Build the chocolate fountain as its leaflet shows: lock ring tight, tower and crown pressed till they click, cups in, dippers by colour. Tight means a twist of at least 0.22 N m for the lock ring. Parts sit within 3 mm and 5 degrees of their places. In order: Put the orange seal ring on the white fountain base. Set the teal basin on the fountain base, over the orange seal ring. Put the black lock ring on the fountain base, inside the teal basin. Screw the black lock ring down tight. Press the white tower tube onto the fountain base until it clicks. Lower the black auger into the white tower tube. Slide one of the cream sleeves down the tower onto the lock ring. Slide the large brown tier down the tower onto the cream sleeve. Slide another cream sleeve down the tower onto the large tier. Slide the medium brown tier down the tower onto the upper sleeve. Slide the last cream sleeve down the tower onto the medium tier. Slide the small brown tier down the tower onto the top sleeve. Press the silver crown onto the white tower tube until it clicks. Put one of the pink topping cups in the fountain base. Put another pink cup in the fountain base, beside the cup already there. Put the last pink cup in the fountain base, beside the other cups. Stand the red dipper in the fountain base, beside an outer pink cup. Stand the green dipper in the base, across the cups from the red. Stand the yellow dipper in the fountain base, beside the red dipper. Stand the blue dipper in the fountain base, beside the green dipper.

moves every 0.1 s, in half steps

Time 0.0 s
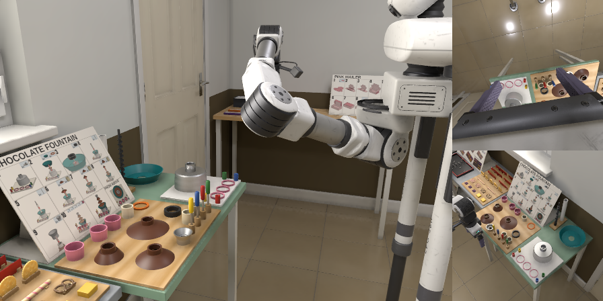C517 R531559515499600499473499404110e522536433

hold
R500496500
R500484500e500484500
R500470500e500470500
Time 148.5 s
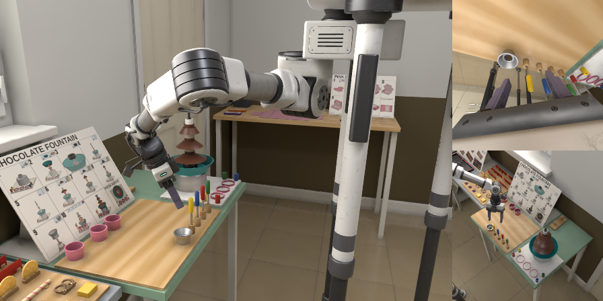C517 R466615486535593510469501595070e489518414

R507558430499498506500
R510552448499498506500
R510542471
R506526490
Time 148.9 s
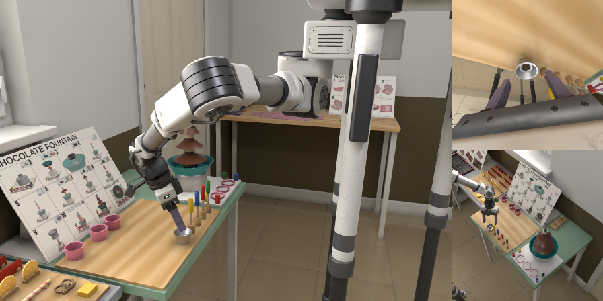C517 R469625477532594510468501595070e494521409

R502512497
hold
hold
hold
R503512502500498500500
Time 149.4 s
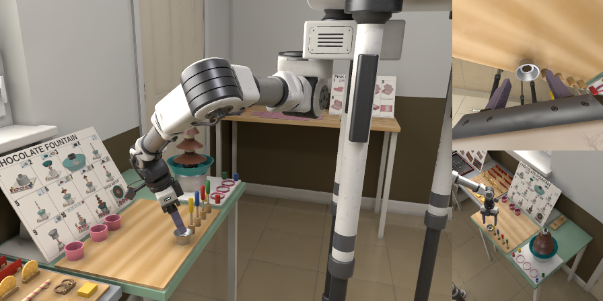C517 R469626476532594510468501595070e494522409

R507524504
R510530503
R511530504499500502500
R510528503
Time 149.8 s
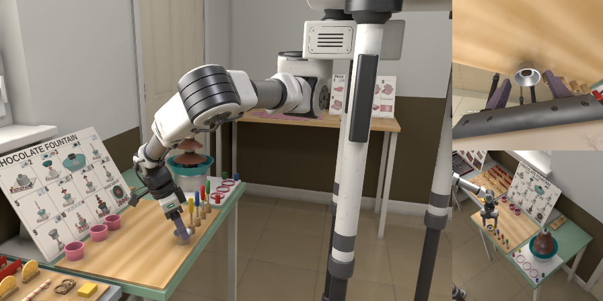C517 R471632477532594510467501595070e493525409

R508522502
R503512502
R502504501
hold
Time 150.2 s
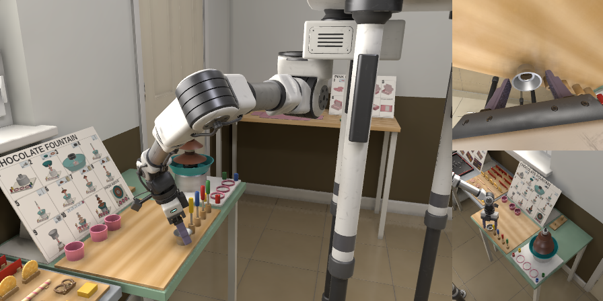C517 R472635478531594510467501595070e492527410

R500500500500500500470
hold
hold
hold
hold
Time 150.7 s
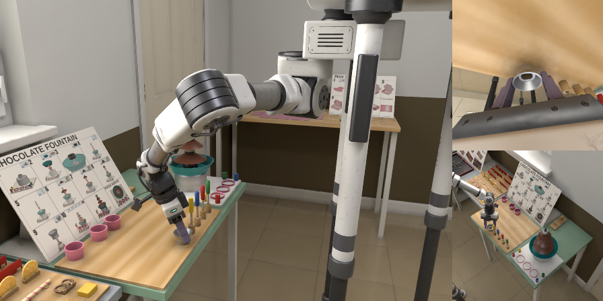C517 R472635478531594510467501595052e492527410

hold
R500496500
R500482500e509494493
R500464500
R500440500
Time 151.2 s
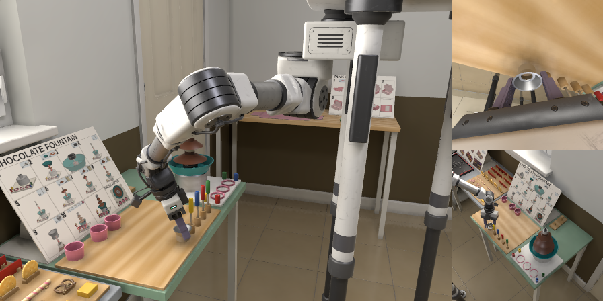C517 R472631478531595510467501595052e494525409

R502426501
R500436504
R500456504
R501478503
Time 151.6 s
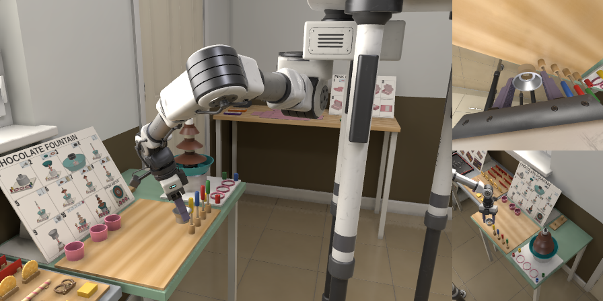C517 R472619478531595510467501595052e497516408

hold
R500500500
hold
R499498502
R499482502
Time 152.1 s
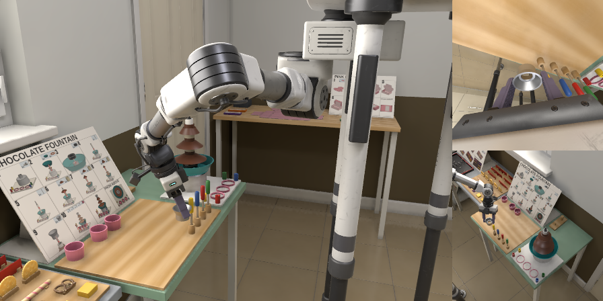C517 R472616479531594510467501595052e497516408

R499464506500498500500
R501442522
R500424542
R497422563e480472525
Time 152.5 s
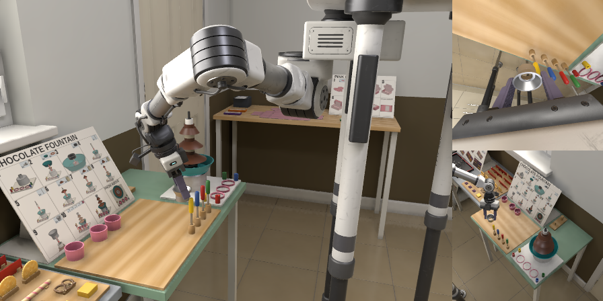C517 R472602485531595510466501594052e498509410

R496430580e467504524
R497440590e456508534
R497446594501498498500e450494549
R498448597e449486558
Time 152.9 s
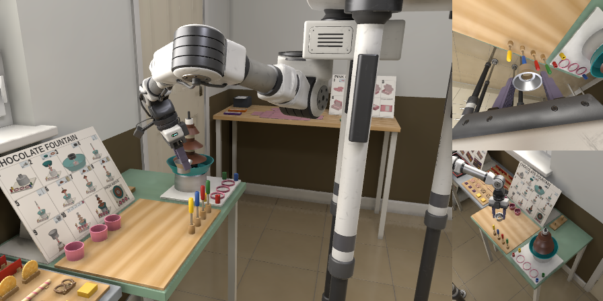C517 R471591502531594510466501594052e488508418

R498450597e448500560
R498452597e447514561
R495452597500498500500e450504568
R495450597e456488576
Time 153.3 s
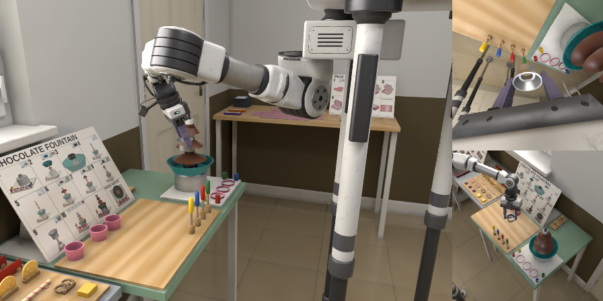C517 R470579526531594510465501594052e477508433

R498450597
R498450597e463500581
R496450596e463514581
R497450598e470504585
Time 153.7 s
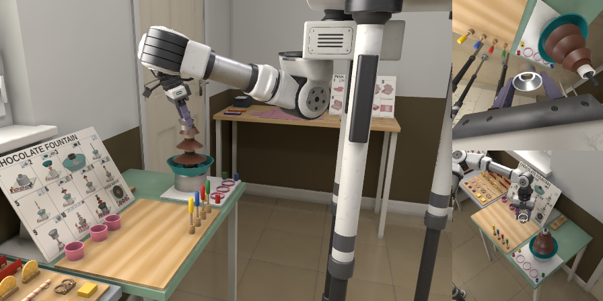C517 R469567548531594511465501594052e469507451

R497450598502498501500
R498452597
R496456596
R495466593500498500500
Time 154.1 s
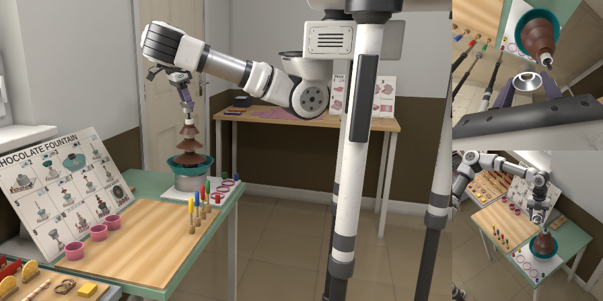C517 R468557569531595511464501593052e465504471

R496480584
R498500557
R499516532
R498516511
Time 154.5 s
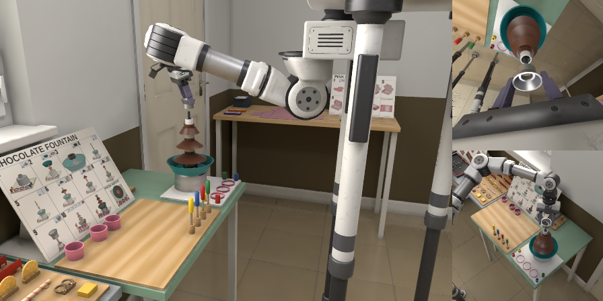C517 R468558580531595511463501593052e465505484

hold
hold
R500500500
R500502500
R500512500
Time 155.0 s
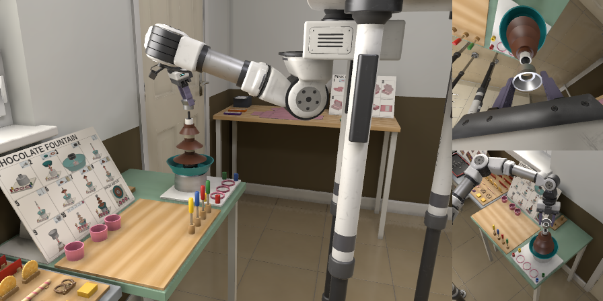C517 R468558580530595511463501593052e465505484

R502526501
R502534501
R500534500
R498528499
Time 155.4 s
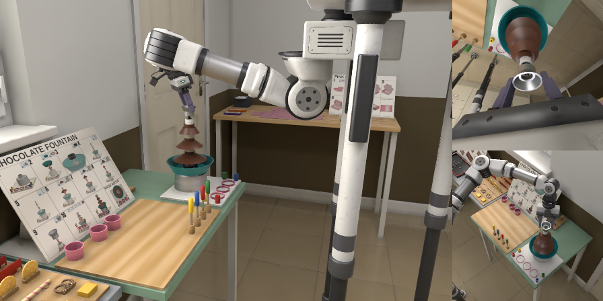C517 R468565580530595511463501593052e464508484

R500522500
R500520500
R500518500
R500518500
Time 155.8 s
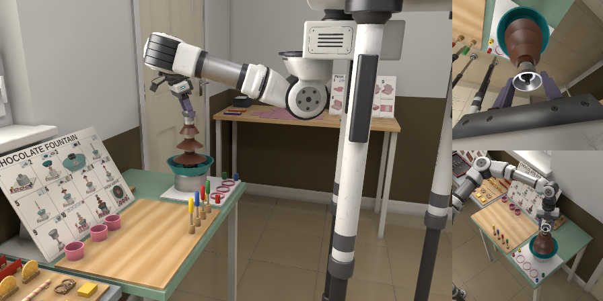C517 R468569580531595511463501593052e463510484

R500516500
hold
R500510500
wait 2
R500504500
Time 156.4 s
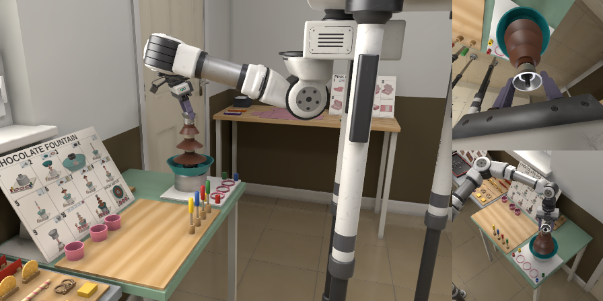C517 R468570580530595512463500593052e463510484

R500498500
hold
hold
R500498500500500500514
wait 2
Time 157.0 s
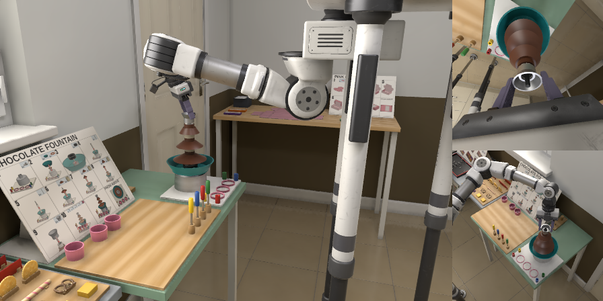C517 R468570580531595511463501593052e463510484

hold
hold
hold
R496492500
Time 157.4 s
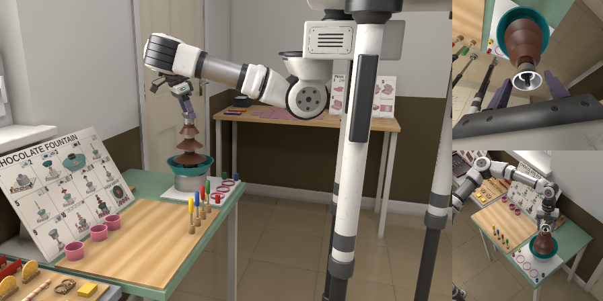C517 R468570580531595511463501593066e463510484

R492478498
R486460492499500502500
R480446483498500503500
R468460467499500506500
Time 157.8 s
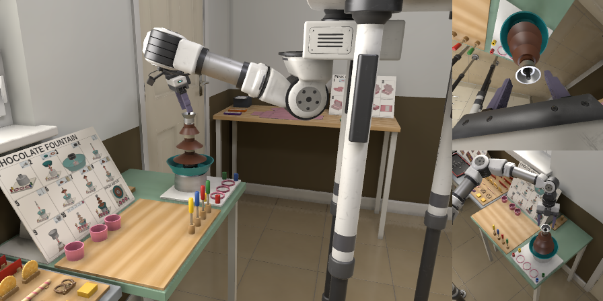C517 R465562578529595511463501593066e464506483

R454496440497502510500
R449530422497502510500
R450550421498500508500
R454560426496500507500
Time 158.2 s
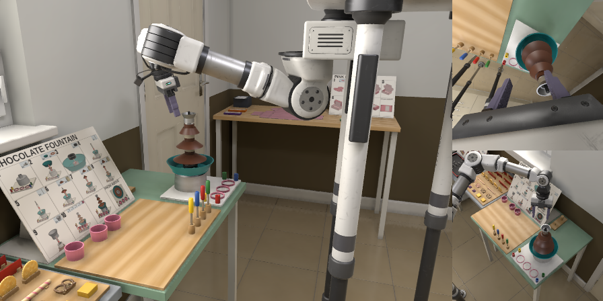C517 R455566563523597509464500593066e465506471

R454562428496502507500
R456562427498502508500e500526446
R456560427498500508500e502528445
R456562427498500508500
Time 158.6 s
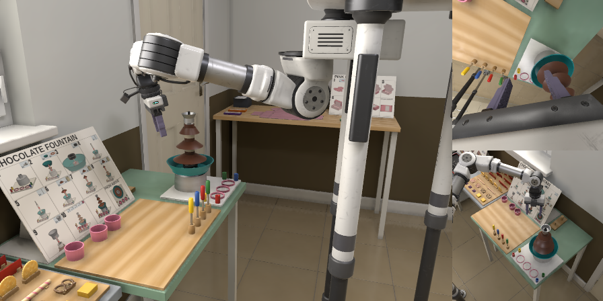C517 R445580547518598506465500594066e465511459

R453562427498502508500
R454562426496502507500
R456560427496500507500
R454560428498500508500
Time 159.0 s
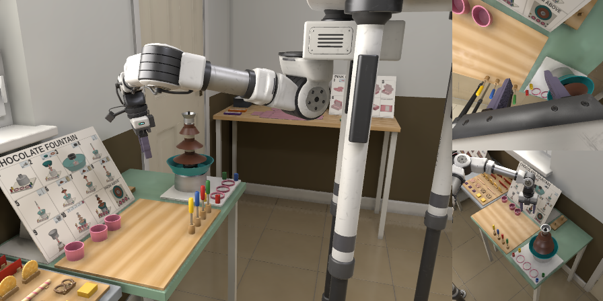C517 R436592533514599504466501594066e466516449

R454560428497502510500
R456562427497502510500
R456562427498500508500
R454560428498500508500
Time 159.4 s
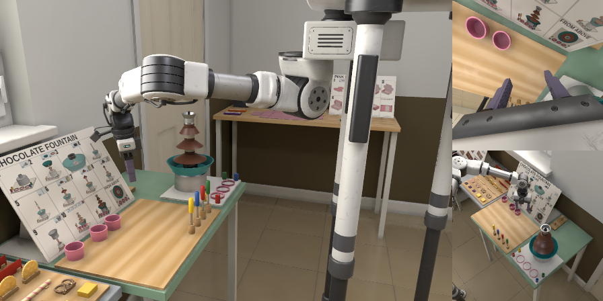C517 R425607515507600502466501594066e468522441

R457560432498500508500
R460562439498502508500
R466562447498502508500
R475554459496500507500
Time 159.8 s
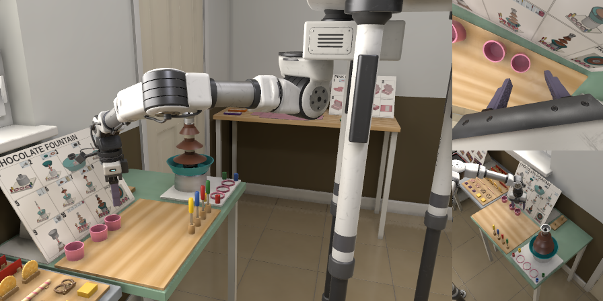C517 R417620501502600500467501595066e470529437

R487542478
R492526493
R499512497
hold
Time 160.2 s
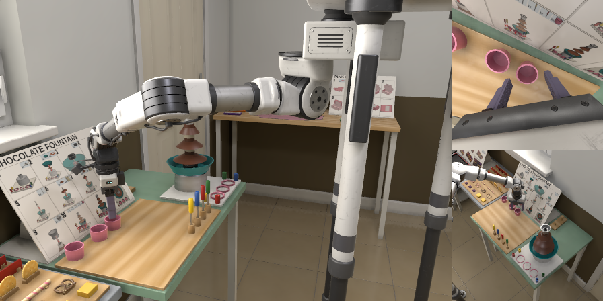C517 R415627498500600499467501594066e470532437

hold
hold
hold
R499510502501500503500
